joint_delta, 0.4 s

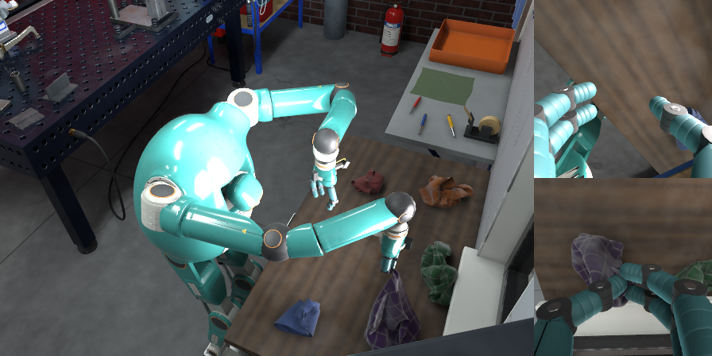R joints 96 22 -45 44 67 -106 -53, 609 -73 1036, 2 1 -100, 0 100 1, 0, tips 0 -5 142, 12 5 144, -12 8 145. L joints 89 53 -58 121 -84 100 46, 366 107 1020, 2 0 -100, 76 -65 1, 49, tips 0 34 145, 12 -33 147, -12 -33 147. Torso joints 477. Base. Camera 658 -836 2078, -33 63 -70, 91 42 -4

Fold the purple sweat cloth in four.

R473458530432453514458501t500515491i500489495m500486493 L463484488475488493478501t500500500i500501500m500499500 T509 B500500500
